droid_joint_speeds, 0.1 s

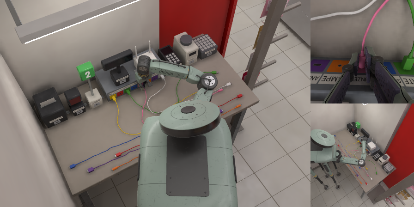R joints 28 99 -74 110 98 -97 51, 648 225 46, 11 7 -99, -54 84 0, 11. Torso joints 573. Base. Camera -578 98 1771, 54 2 -84, 3 -100 -1

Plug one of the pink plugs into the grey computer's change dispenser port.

[0.01, -0.02, 0.01, -0.03, 0.02, 0.00, -0.02, 0.81, 0.000, 0.000, 0.000, 0.00]
